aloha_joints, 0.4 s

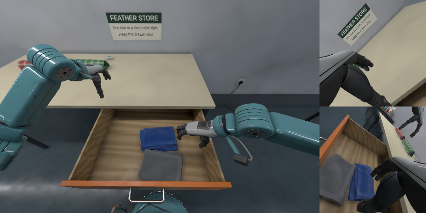R joints 62 60 -64 141 64 -61 11, 365 -124 852, 1 2 -100, 42 91 2, 70, tips 15 5 124, 21 90 125, 4 89 125. L joints 61 44 -31 117 38 -92 41, 579 254 962, 17 0 -99, -99 0 -17, 95, tips 15 8 124, 21 -102 125, 4 -102 126. Torso joints 218. Base. Head 0 49. Camera 184 0 1268, 66 0 -75, 0 -100 0
[1.057, 0.764, -0.547, 2.050, 0.655, -1.607, 0.711, 0.99, 0.015, 0.008, 0.124, 0.021, -0.102, 0.125, 0.004, -0.102, 0.126, 1.080, 1.052, -1.113, 2.461, 1.112, -1.056, 0.188, 0.73, 0.015, 0.005, 0.124, 0.021, 0.090, 0.125, 0.004, 0.089, 0.125, 0.218, 0.000, 0.000, 0.000, 0.002, 0.851]

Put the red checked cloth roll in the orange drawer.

[1.045, 0.750, -0.562, 2.132, 0.636, -1.667, 0.770, 1.00, 0.015, 0.009, 0.124, 0.021, -0.103, 0.125, 0.004, -0.102, 0.126, 1.175, 1.092, -1.045, 2.497, 1.078, -1.137, 0.479, 0.84, 0.015, -0.001, 0.124, 0.021, 0.094, 0.126, 0.004, 0.095, 0.125, 0.217, 0.000, 0.000, 0.000, 0.003, 0.851]
